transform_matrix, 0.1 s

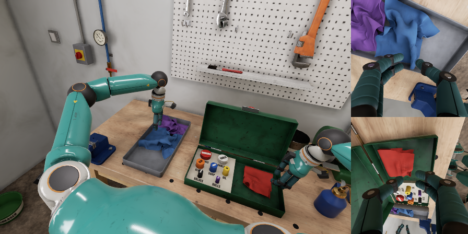R 402 -333 140, 21 24 -95, -97 14 -18, 23, tips 0 -21 145, 12 19 147, -12 20 147. L 550 193 133, -1 4 -100, -98 -21 0, 23, tips 0 21 145, 12 -20 147, -12 -20 147. Base. Camera -130 -84 665, 81 22 -55, 29 -95 5
right matrix: -0.094 -0.973 0.213 0.402 -0.960 0.145 0.238 -0.333 -0.262 -0.182 -0.948 0.140; gripper: 0.023; thumb: 0.000 -0.021 0.145; index: 0.012 0.019 0.147; middle: -0.012 0.020 0.147
left matrix: 0.211 -0.977 -0.011 0.550 -0.976 -0.211 0.044 0.193 -0.046 0.001 -0.999 0.133; gripper: 0.023; thumb: 0.000 0.021 0.145; index: 0.012 -0.020 0.147; middle: -0.012 -0.020 0.147
base: 0.000 0.000 0.000

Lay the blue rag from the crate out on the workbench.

right matrix: -0.094 -0.973 0.213 0.402 -0.960 0.145 0.238 -0.332 -0.262 -0.183 -0.948 0.140; thumb: 0.000 -0.020 0.145; middle: -0.012 0.019 0.147
left matrix: 0.065 -0.998 -0.001 0.556 -0.995 -0.064 0.073 0.215 -0.073 -0.004 -0.997 0.129; thumb: 0.000 0.020 0.146; index: 0.012 -0.019 0.147; middle: -0.012 -0.019 0.147
